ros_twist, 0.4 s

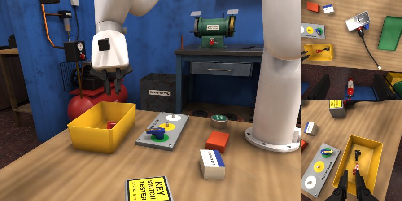R 487 -298 136, -19 44 -88, 95 31 -5, 17. L 463 -17 339, 0 0 -100, 0 100 0, 89. Camera 227 232 290, 26 -91 -33, -96 -26 -3

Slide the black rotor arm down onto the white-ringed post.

right_twist: {linear: {x: 0.030, y: 0.023, z: -0.047}, angular: {x: 0.04, y: -0.07, z: 0.14}}
right_gripper: {position: 0.017}
left_twist: {linear: {x: 0.000, y: 0.000, z: 0.000}, angular: {x: 0.00, y: 0.00, z: 0.00}}
left_gripper: {position: 0.089}
